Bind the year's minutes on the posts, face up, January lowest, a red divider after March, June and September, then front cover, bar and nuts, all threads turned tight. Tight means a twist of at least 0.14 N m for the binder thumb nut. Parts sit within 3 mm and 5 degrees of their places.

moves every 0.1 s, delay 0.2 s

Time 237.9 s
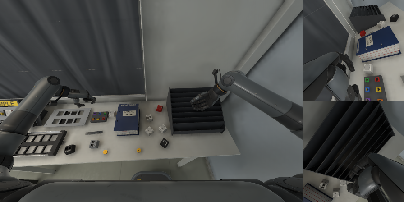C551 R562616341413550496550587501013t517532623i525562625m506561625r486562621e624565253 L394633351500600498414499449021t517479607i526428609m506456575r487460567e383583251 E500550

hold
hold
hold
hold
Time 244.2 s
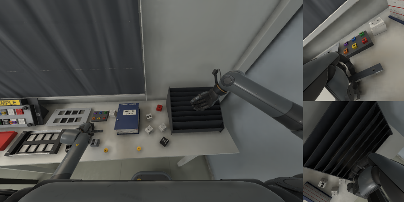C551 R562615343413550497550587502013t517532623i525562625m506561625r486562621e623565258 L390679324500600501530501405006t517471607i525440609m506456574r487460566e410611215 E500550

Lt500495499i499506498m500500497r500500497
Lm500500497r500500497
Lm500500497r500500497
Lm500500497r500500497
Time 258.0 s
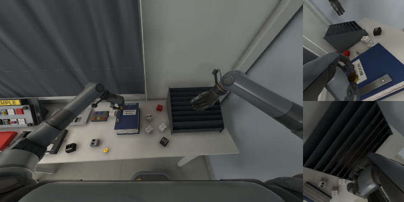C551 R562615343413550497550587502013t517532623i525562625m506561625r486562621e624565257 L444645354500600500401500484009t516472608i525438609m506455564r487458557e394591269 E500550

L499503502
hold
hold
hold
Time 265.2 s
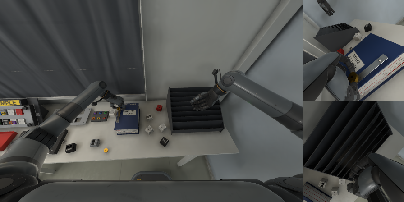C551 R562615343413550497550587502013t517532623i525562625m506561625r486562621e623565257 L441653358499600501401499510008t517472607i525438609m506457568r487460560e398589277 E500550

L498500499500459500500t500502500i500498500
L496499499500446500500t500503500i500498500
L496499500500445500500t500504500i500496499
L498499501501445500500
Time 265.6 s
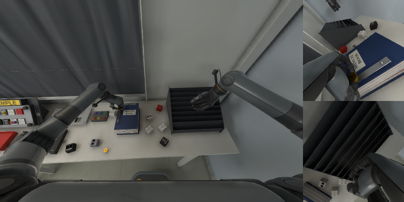C551 R562615343413550497550587502013t517532623i525562625m506561625r486562621e623565257 L440653358499600499402499481012t516474608i526435610m506457570r487460562e397590274 E500550

L499499501501446500500t500500499i500498499e501522462
L499498500502446499500i500498500m500500501r500500501
L499498499502444499500t501499500m500500503r500500503
L499497498502442500500m500500504r500500503
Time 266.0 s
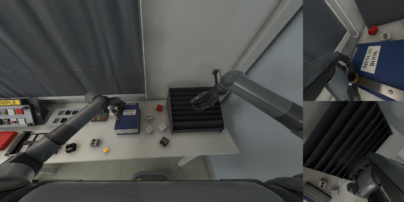C551 R562615343413550497550587502013t517532623i525562625m506561625r486562621e623565257 L439653358499600498446498416016t516477607i526432609m506457570r487460562e393596258 E500550

L499498498501440501500r500500503
L499498499501440501500t500495500i499505500m500500502r500500502
L500499499501440500500
L501499499501451501500t500497500i500505500r500500501
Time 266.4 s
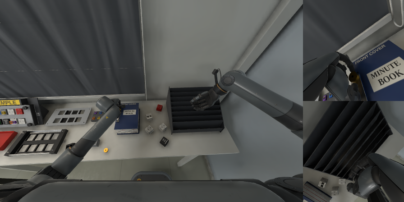C551 R562615343413550497550587502013t517532623i525562625m506561625r486562621e624565258 L439653357500600498527498404016t517476607i526431609m506457574r487460566e409611250 E500550

L501498500501471501500t501502500i500505500
L500498501501499501500i500505500
L498499502501530500500t501500499i500501499
L498499502501550500500t501495498i500502498m500500499r500500498e453487482
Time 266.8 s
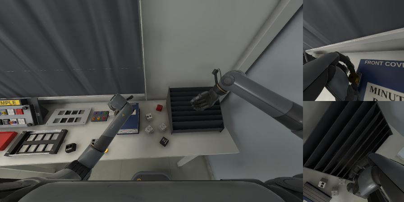C551 R562615343413550497550587502013t517532623i525562625m506561625r486562621e623565257 L439653356501600499574499433011t517475608i525437609m506457574r487460567e427617255 E500550

L500499502501558500500t501492498i500504497m500500497r500500497
L501499503501559500500i499506497r500500497
L501498503501558499500t500493498i499508497m500500497r500500497
L502498502501558499500m500500497r500500497
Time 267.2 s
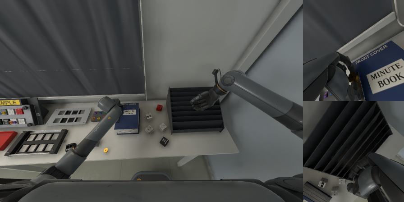C551 R562615343413550497550587502013t517532623i525562625m506561625r486562621e624565258 L439653357499600499511499401009t518473607i525438608m506457572r487460564e411613250 E500550

L502498502501556499500m500500497r500500497
L501499501500553498500m500500497r500500497
L502499501500553499500e496476537
L502499500500554499500m500500497r500499497
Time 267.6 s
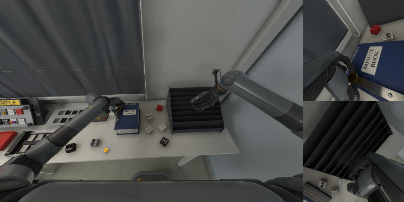C551 R562615343413550497550587502013t517532623i525562625m506561625r486562621e624565258 L440653358498600500434499425008t517472607i525438609m506457569r487460561e393597257 E500550

L503499500500555499500
L503499500500554499500t501496499i499506498
L503499499499537499500t501499499i500502499m500500501r500501501
L501499500499514500500t500501500i500499500m500500502r500501502
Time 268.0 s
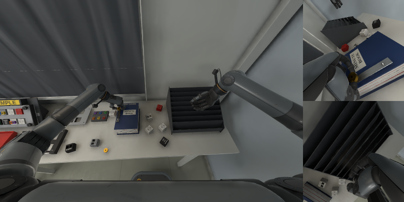C551 R562615343413550497550587502013t517532623i525562625m506561625r486562621e623565257 L440653358499600501400499495008t517472607i525438609m506456566r487459558e395589273 E500550

L499499500500481500500t500501500
L498499500500455500500t500502500i500498500
L497499499500446500500t500503500i500498500
L497499500500446500500t500504500i500497500
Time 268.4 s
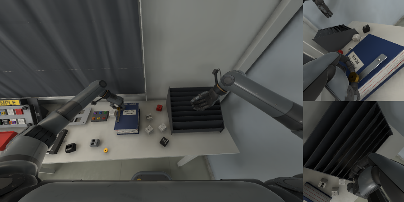C551 R562615343413550497550587502013t517532623i525562625m506561625r486562621e623565257 L440653358499600500400499497011t517473608i525436609m506457567r487460559e398588278 E500550

L498500500500447499500i500498499
L499500500501448499500t500500499i500498499e503522464
L499499500501447500500t500499500i500498500m500500503r500500503
L499499499501444500500m500500505r500500505
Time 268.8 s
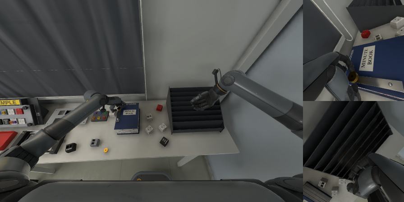C551 R562615343413550497550587502013t517532623i525562625m506561625r486562621e624565258 L439653358499600498432498426016t517477608i526433609m506456567r487460559e390591262 E500550

L498499498501441500500m500500505r500500505
L498499498501441501500m500500504r500500504
L499499499500441501500t501495500i500505500m500500503r500500503
L500500498500441501500
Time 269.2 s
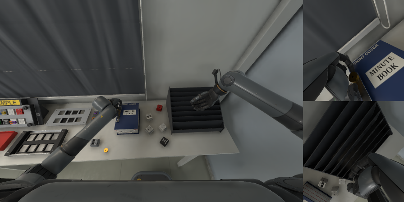C551 R562615343413550497550587502013t517532623i525562625m506561625r486562621e624565258 L439653357501600499509499400016t517476608i526431609m506457573r487460564e402607251 E500550

L501500498500453501500t501500500i500505500
L502499500500474501500i500505500
L500499502500503501500i500505500
L499500502500533501500t500499499i500501499e469492487
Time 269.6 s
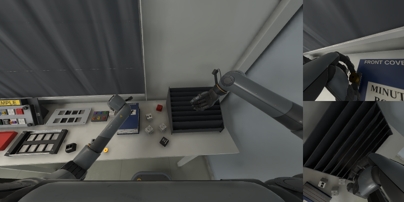C551 R562615343413550497550587502013t517532623i525562625m506561625r486562621e623565258 L439653356501600500573499432012t517475608i525437609m506457575r487460567e423617255 E500550

L499500501501551501500t500495498i500502498m500500498r500500499
L499500501501558500500t501492497i500504497m500500497r500500497
L501499502500559500500t500492497i499506497m500500497
L502499503500559500500t500493498i499508497m500500497r500500497e449461509
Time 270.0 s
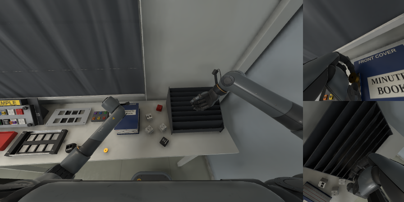C551 R562615343413550497550587502013t517532623i525562625m506561625r486562621e623565258 L439653357499600499531500405010t518474607i525438609m506457574r487460566e414614252 E500550

L502499502500557499500m500500497r500500497
L501499502500553498500m500500497r500500497
L501499501500551499500m500500497r500500497e485467531
L501499501500551499500
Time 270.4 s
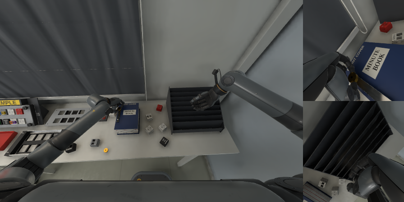C551 R562615343413550497550587502013t517532623i525562625m506561625r486562621e624565257 L440653358498600499448499414008t517472607i525438609m506457570r487460562e394598255 E500550

L502500501500551499500m500500497r500499497
L502500500500554499500
L503500499500555499500t501495498i500506497m500500498
L503500500499540499500t501498499i500503499m500500501r500500501
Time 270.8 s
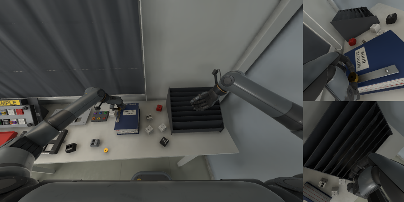C551 R562615343413550497550587502013t517532623i525562625m506561625r486562621e623565258 L440653358499600501404499473008t517472607i525438609m506456566r487459559e391588269 E500550

L502499500499519500500t500501500i500499500r500501502
Li500499500
L501500499500502500500t499502500i500499500m500500501
Lt499503500i500498500
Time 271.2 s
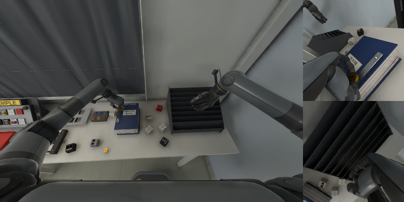C551 R562615343413550497550587502013t517532623i525562625m506561625r486562621e623565257 L441653358500600501402500520010t517473608i525437609m506457567r487460559e400586282 E500550

Lt500505501i501496500
Lt500504500i500497500
Lt501500500i500497500m500500503r500500503
L499500500500489500500m500500505r500500505
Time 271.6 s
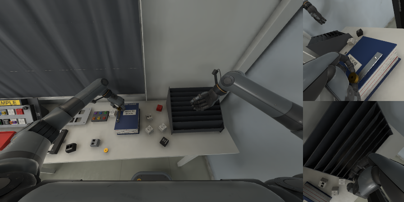C551 R562615343413550497550587502013t517532623i525562625m506561625r486562621e623565257 L441653358500600501402500521016t517477608i526433609m506457567r487460560e400586282 E500550

L498500501499466500500m500500505r500500505
L496500500499450500500m500500504
L496499499500446500500r500500502
L498499499501447499500e488517456
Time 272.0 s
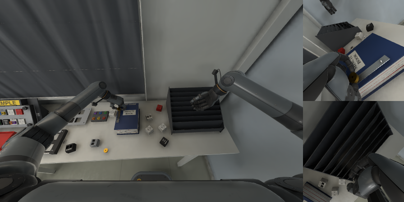C551 R562615343413550497550587502013t517532623i525562625m506561625r486562621e623565257 L440654358499600499401499488016t517477608i526431609m506457572r487460565e397587277 E500550

L499499499501448499500m500499501e500526459
L499499500500449500500r500500501
L499499500501447500500e523535471
L498500499501445500500
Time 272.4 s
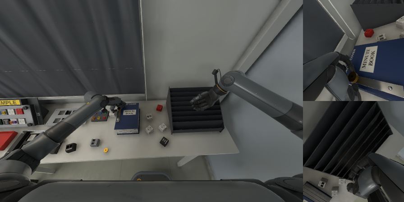C551 R562615343413550497550587502013t517532623i525562625m506561625r486562621e624565258 L439653358500600499438499422016t517476608i526431609m506456574r487460566e391593260 E500550

L498500497501443500500
L499500498500441501500t500498500i500502500
L500500498500441501500t500495500i500505500
L500500498500443501500i500505500
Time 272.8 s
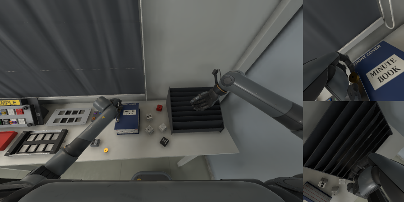C551 R562615343413550497550587502013t517532623i525562625m506561625r486562621e624565258 L439653357502600500515499401016t517476608i526431609m506456575r487460567e404609250 E500550

L501500498500459501500t500501500i499505500e536509518
L501500500499481502500t501502499i500505499
L499500501499512501500t501501499i500501499
L499500502500541500500t501496499i500502499m500500499r500500499
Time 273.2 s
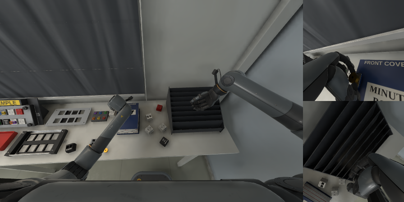C551 R562615343413550497550587502013t517532623i525562625m506561625r486562621e623565257 L439653356501600501574500433012t517475608i525437609m506456575r487460567e424617254 E500550

L499500501501555500500t501493498i500504498m500500497r500500497e450483482
L500499501501559500500t500492497i499506497
L500499502500559500500m500500497r500500497
L501500502500559500500t500493498i499508497m500500497r500500497
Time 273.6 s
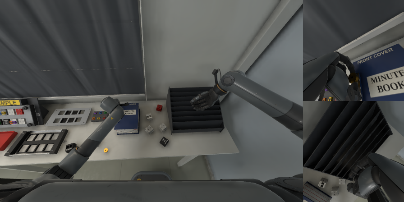C551 R562615343413550497550587502013t517532623i525562625m506561625r486562621e623565258 L439653357500600500525500403010t518473607i525438609m506456573r487460565e413614251 E500550

L501499502501557499500m500500497r500500497
L501499502501554499500m500500497r500500497
L501500501500552499500m500500497r500500497e489470534
L501500501500552499500
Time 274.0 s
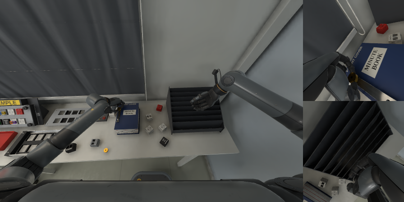C551 R562615343413550497550587502013t517532623i525562625m506561625r486562621e623565258 L440653358500600500443499417009t517472608i525438609m506456569r487460561e393598255 E500550

L502500501500554499500m500500497r500499498
L503500500500557500500
L503500500500551499500t501496499i500505498m500500499
L502500500499531499500t500499500i500501500m500500501r500501501
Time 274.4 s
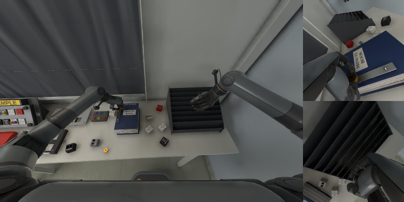C551 R562615343413550497550587502013t517532623i525562625m506561625r486562621e623565258 L440654358499600500402499481009t517472608i525438609m506456566r487459558e393589271 E500550

L501499501499504500500t500501500i500499500m500500502
L499500501500473500500t499502500i500499500
L498500500500452500500t499502500i500498500
L497500499500446500500t500503500i500498500
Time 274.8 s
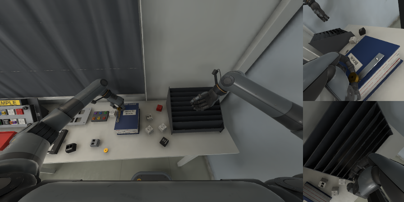C551 R562615343413550497550587502013t517532623i525562625m506561625r486562621e623565257 L441653358499600500400499509011t517473608i525437609m506456566r487460559e400586281 E500550

L498499500500447500500t500504500i500496500e486515456
L498499500501448499500t500503499i500497499e499525458
L498500499501448499500t500500499i500497499m500500501r500500501
L498500499501446500500m500501504r500500504e523536468
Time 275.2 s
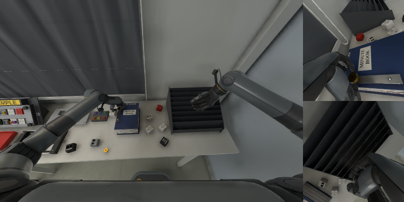C551 R562615343413550497550587502013t517532623i525562625m506561625r486562621e624565258 L440653358500600499423499437017t517477608i526433609m506456567r487460559e391590265 E500550

L499500498500443501500i500499500m500500505r500500505
L499500498500442501500m500500505r500500505
L499500498500441501500t501499500i500501500m500500505r500500504
L499500498500440501500t500496500i499505500m500500503
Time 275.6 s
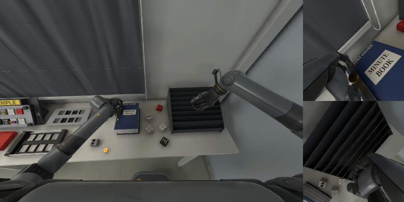C551 R562615343413550497550587502013t517532623i525562625m506561625r486562621e624565258 L439653357501600499493499400017t517477607i526431609m506456571r487460563e400605251 E500550

L500500498500442501500t500496500
L501500498500459501500t500501500i499505500
L501500499500482501500i500505500
L500500501500513501500i500505500e487497496
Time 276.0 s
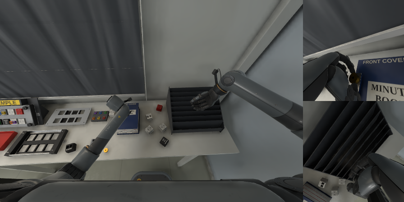C551 R562615343413550497550587502013t517532623i525562625m506561625r486562621e623565258 L439653356502600500569499428013t516475607i526436609m506456575r487460566e422617253 E500550

L499501501500540501500i500502500
L499501501500555501500t501497500i500501499
L500500501500559500500t501494499i500503498m500500497r500499498e446475490
L502499502500559500500t501492498i500507496r500500497
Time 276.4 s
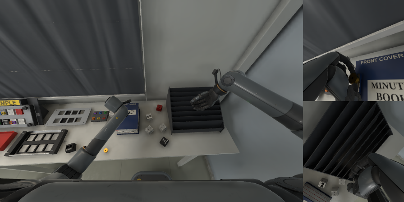C551 R562615343413550497550587502013t517532623i525562625m506561625r486562621e623565257 L439653357500600500545500411013t517477607i525439609m506456575r487460566e419616252 E500550

L503500502500559500500t500494498m500500497r500500497
L504500501500557499500t500494498i499509496m500500497r500500497
L503499500500554499500m500500497r500500497e473462529
L503499500500553499500m500500497r500500497
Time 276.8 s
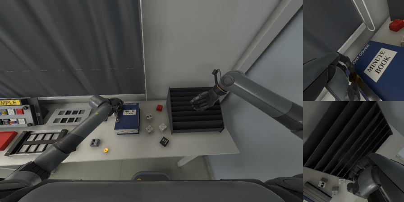C551 R562615343413550497550587502013t517532623i525562625m506561625r486562621e624565257 L439653358499600499461499408009t517473607i525438608m506456571r487460563e398603252 E500550

L503500500500553499500t502495498i499509497m500500497r500500497
L503500499500554499500
L504500498500556499500m500500497r500499498
L503500498500550499500t501497499i499505498m500500499
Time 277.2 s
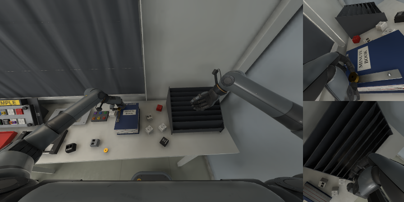C551 R562615343413550497550587502013t517532623i525562625m506561625r486562621e623565257 L440653358499600500407499462009t516472608i525438609m506456567r487460559e391590266 E500550

L502500499500530500500t500499500i500501500m500500501r500500501
L501500499500503501500t500501500i500499500
L499500499500472501500t500502500i500499500
L497500500500451500500t500502500i500498499
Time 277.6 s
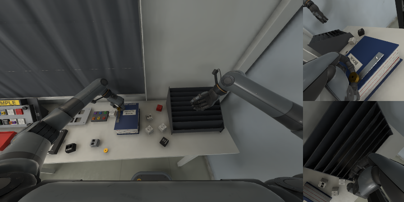C551 R562615343413550497550587502013t517532623i525562625m506561625r486562621e623565257 L441653358500600500402500518010t516473608i525438610m506456567r487459559e400586281 E500550

L496500500500445500500t500503500i500497499
L497499500501445500500i500496500
L498498500501446500500t500501499i500497500e492515460
L499498500501448499500
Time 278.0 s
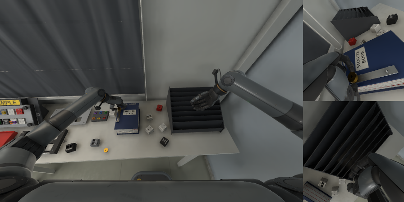C551 R562615343413550497550587502013t517532623i525562625m506561625r486562621e624565258 L440654358499600498412498453015t516476608i526434609m506456567r487459560e392589269 E500550

L499498500502447499500t501499500i500498500m500500504r500501503
L499498499502445500500i500499500m500500505r500500505e533541474
L499498499502443500500t501500500m500500505r500500505
L499497499502442501500t501499500i500501500m500500504r500500504
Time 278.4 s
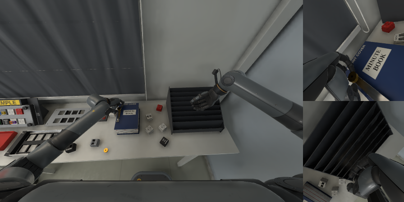C551 R562615343413550497550587502013t517532623i525562625m506561625r486562621e624565258 L439654357500600498470498405016t516476608i526431609m506456570r487460561e393598255 E500550

L499498499501440501500t501495500i500505500
L500498499501441501500e552520517
L501498499501456501500t500498500i499505500
L501497500501478501500t501502500i500505500
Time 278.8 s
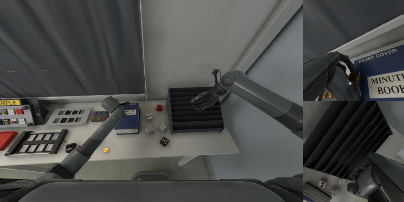C551 R562615343413550497550587502013t517532623i525562625m506561625r486562621e623565258 L439654356501600499553498415013t517474608i526434609m506456574r487460566e414614252 E500550

L499498501501491501500t501502500i500501500
Lt501498498i500502498m500500499
Lt501494498i500505497m500500497r500500497
Lt501493498
